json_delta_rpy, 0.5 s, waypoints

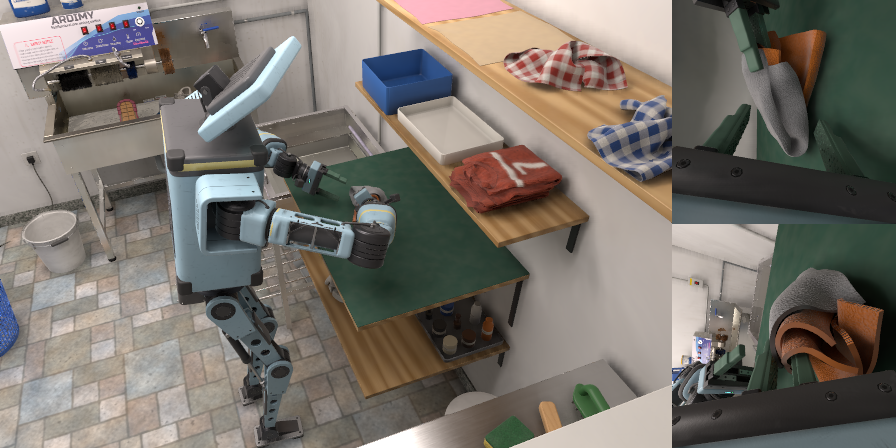R 453 54 970, 17 91 -38, 43 -41 -80, 15. L 393 146 960, 78 -51 -37, -31 19 -93, 75. Base. Camera -31 -1358 2092, 20 75 -64, 95 -30 -5

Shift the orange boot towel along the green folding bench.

{"right": {"position": {"x": -7.7, "y": 4.8, "z": 2.0}, "rotation": {"roll": 2.8, "pitch": 12.2, "yaw": -9.2}, "grip": 0.12}, "left": {"position": {"x": -0.2, "y": -0.1, "z": 0.0}, "rotation": {"roll": 0.0, "pitch": 0.0, "yaw": -0.1}}, "base": {"forward": 0.2, "left": -0.1, "turn_left": 0.0}}
